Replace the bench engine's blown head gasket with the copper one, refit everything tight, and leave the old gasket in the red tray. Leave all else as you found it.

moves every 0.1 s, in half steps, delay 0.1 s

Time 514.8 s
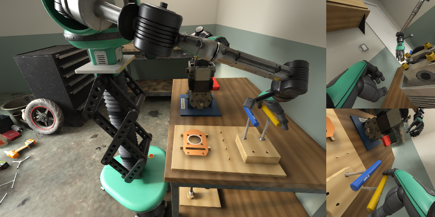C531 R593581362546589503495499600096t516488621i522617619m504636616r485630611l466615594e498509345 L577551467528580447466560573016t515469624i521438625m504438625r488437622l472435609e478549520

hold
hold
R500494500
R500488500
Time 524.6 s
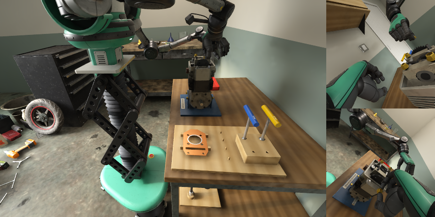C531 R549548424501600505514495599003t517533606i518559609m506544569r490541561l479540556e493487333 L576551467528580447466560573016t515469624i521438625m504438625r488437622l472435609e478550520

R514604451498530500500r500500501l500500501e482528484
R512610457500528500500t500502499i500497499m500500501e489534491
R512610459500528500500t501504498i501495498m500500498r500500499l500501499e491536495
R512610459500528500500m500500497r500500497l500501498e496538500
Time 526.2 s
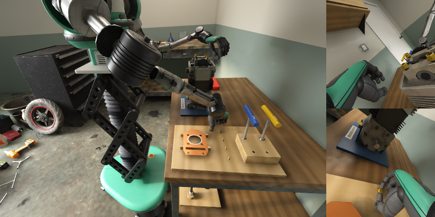C531 R554618395502600505548495587003t518533607i519559608m507544566r490542559l478540554e484522337 L577551468528580447466560573016t515469624i521438625m504438625r488437622l472435609e478549520

Rt500502499r500500501l501500501
Rm500500501
Rr500500501l500499501
Rt500501499i500499499
R500498500500498500500t500501500i500499500m500500499r500500499l500500499
Rt500499500i500501500r500500499l500501499
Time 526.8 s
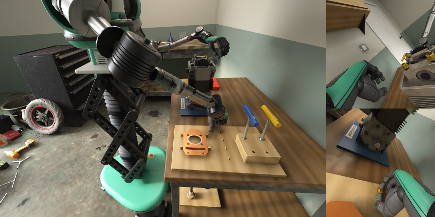C531 R554619394502600505548495587003t518533606i518559609m507543568r490541561l478540555e484522337 L577551467528580447466560573016t515469624i521438625m504438625r488437622l472435609e478549520

R500498500500500500500t500498500i500502500
R500496500t500497501i500503500
R500492500t500495500i499506500m500500502r500500502l500500501
R500486500t500494500i499507499m500500504r500499503l500500502e506484495
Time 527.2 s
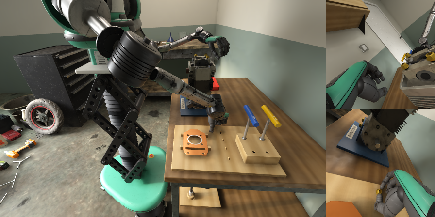C531 R554618394502600505548495588008t517530607i518562609m507543568r490541560l478541554e484522337 L577551467528580447466560573016t515469624i521438625m504438625r488437622l472435609e478549520

R500480500t499497499m500500505r500498503
R502468500t500499500m500500504r500499503l500500502
R500458500m500500503
R500458500r500501502l501499503
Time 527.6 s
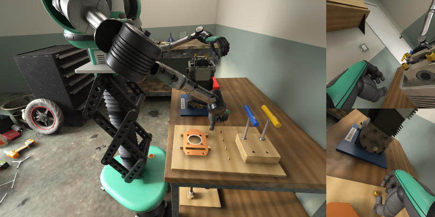C531 R554614394502600505548495588014t517526607i517568608m507543573r490540564l478541557e485519336 L577551467527580447466560573016t515469624i521438625m504438625r488437622l472435609e478549520

hold
Rr500500501
hold
hold
R505480516500508500500t500502500i500498500
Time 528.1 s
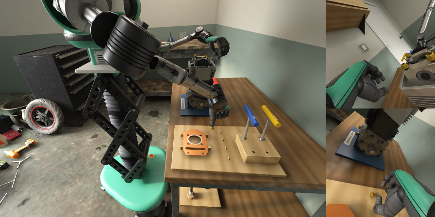C531 R554610394502600505548495588014t517526607i517568608m507543574r490540566l479540559e485515333 L577551467527580447466560573016t515469624i521438625m504438625r488437622l472435609e478549520

R511460531500518500500t500503499i500497499
R514440545498522500500t500501500i500498500e541428504
R512434549498524500500t500503499i500497499m500500499
R508426549500524500500t500499500i500500501m499500500e535422511
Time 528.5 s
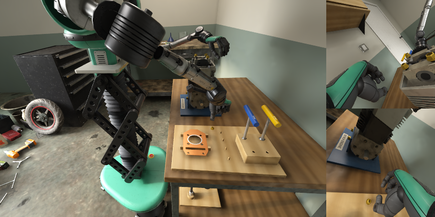C531 R556603399503600504556495583011t517528606i517565607m507543574r490540566l479540559e489508334 L577551467528580447466560573016t515469624i521438625m504438625r488437622l472435609e478549520

R500414546502524502500t500499500i500501500m500500501e508448495
R491404539500522502500e488468481
R487394535500522500500e482470476
R483388534500520500500
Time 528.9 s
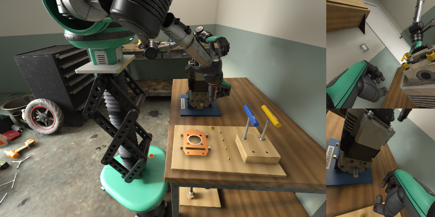C531 R556584409503600503569496572011t517528606i518566608m507543575r490540566l479540559e491495332 L577552468527580447466560573016t515469624i521438625m504438625r488437622l472435609e478549520

R483386536500518500500
R481388536500518500500
R481388538500518500500e498460496
R484392542500520502500e511456511
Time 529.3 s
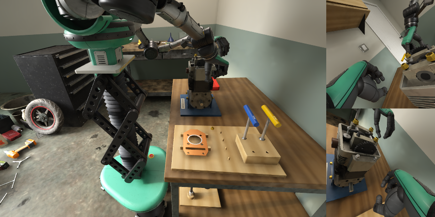C531 R552562416504600503578495563011t517528606i518566607m507543575r490540566l479540559e489488330 L577551467528580447466560573016t515469624i521438625m504438625r488437622l472435609e478549520

R491408559500524502500e531460531
R499432580500528502500e551472558
R509462602500532500500e568486584
R520484615500534500500e576496612
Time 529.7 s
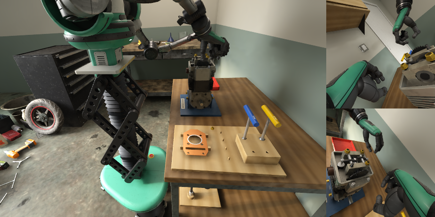C531 R551545429503600502587496548011t517528606i518566607m507543575r490540566l479540559e498481340 L576551467528580447466559573016t515469624i521438625m504438625r488438622l472435609e478549520

R521506619500534500500e571510622
R523508616500534500500e560512631
R520502609500532498500e543504625
R516508593500528498500
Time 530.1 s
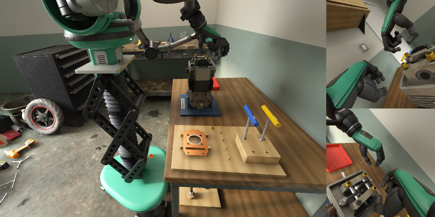C531 R555545452503600501596497526011t517528606i518566607m507543575r490540566l479540559e510483365 L577551468528580447466560573016t515469624i521438625m504438625r488437622l472435609e478549520

R509520559500518498500
R504530526
R502522504
R500510498
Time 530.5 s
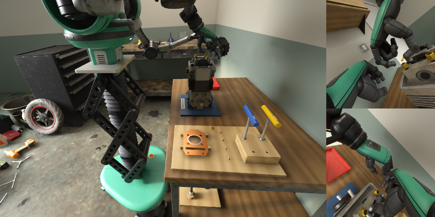C531 R556549463503600500599497516011t517528606i518566607m507543575r490540566l479540559e512486375 L577551468528580447466560573016t515469624i521438625m504438625r488438622l472435609e478549520

hold
hold
hold
R498506500502502500500t500505500i500495500
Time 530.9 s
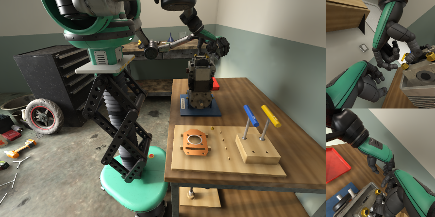C531 R556550462504600500599496516011t517528606i518566607m507543575r490540566l479540559e512486375 L577551467528580447466560573016t515469624i521438625m504438625r488437622l472435609e478549520

R498514500
Ri501495500
R498504500t500502500i500496500
R498500500500498502500t500498500i500499500m500500499
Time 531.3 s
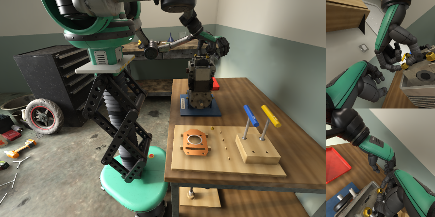C531 R556552462504600501599496515005t517532606i518561608m507543575r490540566l479540559e512487375 L577551467528580447466560573016t515469624i521438625m504438625r488437622l472435609e478549520

Rt500500499i500498499m500500498r500500499l500500499
R500502500500498500500m500500497r500500497l500500497
R500500500500496500500t501503499i501496499m500500497
Rm500500497r500500497l500500498
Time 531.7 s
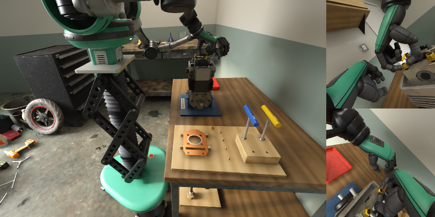C531 R556552463503600501599497516004t517532606i518560607m507543573r490540564l479540558e512487375 L577551468527580447466560573016t515469624i521438625m504438625r488437622l472435609e478549520

R500500500500492500500t500503499m500500497l500501498
R500500500500462500500t500503499i500496498r500501498
R502500502500430500500e492492453
R504500500500414500500e492486455
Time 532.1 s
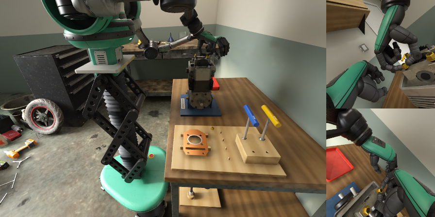C531 R556552463503600501596497526002t518533606i518559607m507543569r490540561l478540555e512487372 L576551468528580447466560573016t515469624i521438625m504438625r488437622l472435609e478549520

R504500500500414500500e493480468
R504500500500416500500
R504500500500418500500
R502500500502420498500
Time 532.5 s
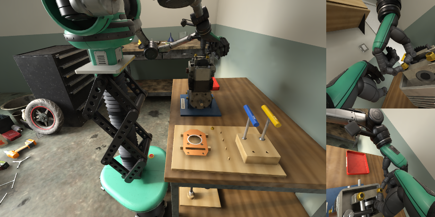C531 R557551463501600503561497579002t518534606i518559607m507543569r491541561l479541555e510486365 L577551468528580447466560573016t515469624i521438625m504438625r488437622l472435609e478549520

R502498500502420500500
R502498500502418500500
R500498500502418500500
R500496500502426500500
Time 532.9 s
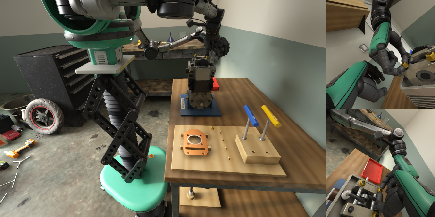C531 R557551464500600504517496598002t518534606i518559608m507543569r491541561l479541555e511493367 L577551468528580447466560573016t515469624i521438625m504438625r488437622l472435609e478549520

R498494500500440502500
R498492498500456502500i501495498
R498490498500470500500
R500490498500484500500
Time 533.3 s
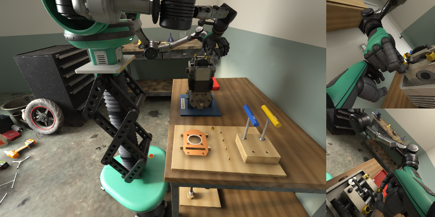C531 R557550464498600505472495596002t518534606i518559608m507543569r491541561l479541555e512499378 L577551468527580447466560573016t515469624i521438625m504438625r488437622l472435609e478549520

R500486498500492500500m500501499
R500484498
R498484500r499500499
hold
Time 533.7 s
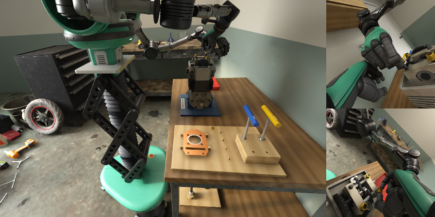C531 R557548464498600505467495594003t518534606i518559608m507544568r491541561l479541555e512498379 L577551467528580447466560573016t515469624i521438625m504438625r488437622l472435609e478549520

Rm500500499r500501499l500500499
hold
Rr500501499
R500498498m500500499
R496498482500506500500e500490474
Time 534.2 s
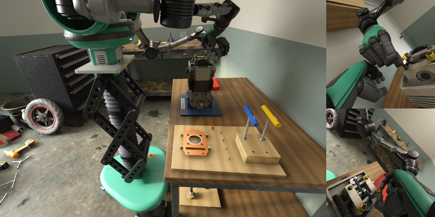C531 R557547464498600505467495594003t518534606i518559608m507544567r490542559l478541554e512498379 L577551467528580447466560573016t515469624i521438625m504438625r488437622l472435609e478549520

R492496461500514500500r500500499
R486496429500522500500l501500499
R479494405500530500500
R476494390500536500500
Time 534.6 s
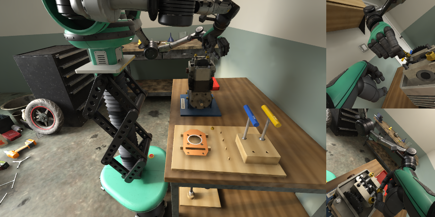C531 R555546455499600505477495597003t518534606i518559608m507544566r490542559l479541553e511496369 L577551468527580447466560573016t515469624i521438625m504438625r488438622l472435609e478549520

R476494386500536500500e446486374
R476498386500536500500e437484383
R478504390500536502500e435486399
R485528397500536502500
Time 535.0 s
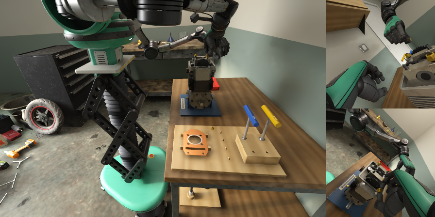C531 R550546429501600505506495600003t518534606i518559608m507544566r490542558l479541553e497494339 L577551467527580447466560573016t515469624i521438625m504438625r488438622l472435609e478549520

R494556410500532502500
R501582424498528502500
R506592433498526500500
R508596437498524500500e468524477
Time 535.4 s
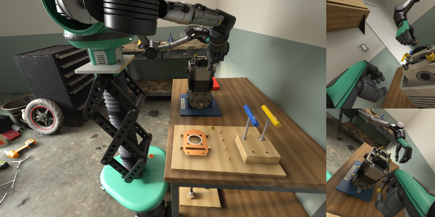C531 R550560413501600505527495596003t518534606i518559608m507544566r490542558l479541553e487498329 L577551467528580447466560573016t515469624i521438625m504438625r488437622l472435609e478549520

R506598437500524500500e472524482
R506596437500524498500
R506596437500526498500
R507596439498524500500
